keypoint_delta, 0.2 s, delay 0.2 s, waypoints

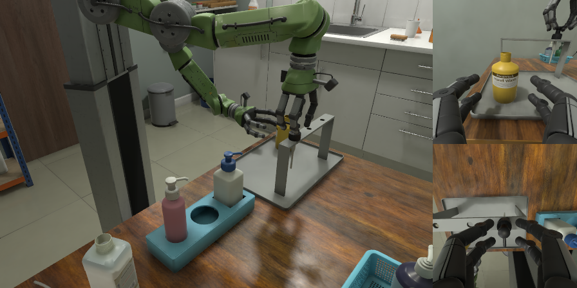R 200 352 738, 0 100 0, -69 0 -73, 36, tips 19 -26 147, 18 26 147, -18 27 146, -18 -25 147. L 186 490 1013, 73 7 -68, -68 0 -74, 88, tips 18 52 147, 18 -52 147, -18 -51 146, -18 52 147. Base. Camera 558, -1 48 87, 100 2 0

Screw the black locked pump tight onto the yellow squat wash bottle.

R500528500490500489510500511t500508500i500492500m500492500r500509500 L537504467505500506491500490t500496500i500508500m500508500r500492500 B501500500
